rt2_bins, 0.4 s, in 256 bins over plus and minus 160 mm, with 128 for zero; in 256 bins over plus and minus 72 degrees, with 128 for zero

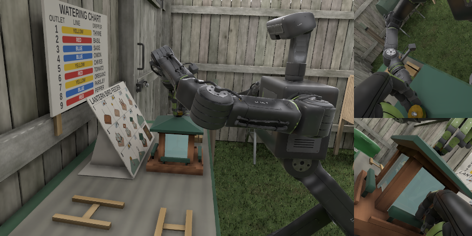R 408 -111 868, 23 53 -81, 33 75 58, 25, tips 16 19 107, 16 75 107, 6 43 74, -10 41 66, -21 39 60. L 419 -8 1031, 1 0 -100, 45 90 0, 22, tips 14 -26 123, 24 -64 125, 6 -62 125, -10 -42 56, -22 -42 51. Base. Camera 415 971 1271, 1 -97 -26, -100 -2 4

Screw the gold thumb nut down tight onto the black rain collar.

0 128 128 128 128 128 128 230 128 128 128 128 128 128 128 128 128 128 128 128 128 128 128 127 128 128 128 128 75 236 128 128 128 128 128 128 128 128 128 128 128 128 128 128 128 128 128 128
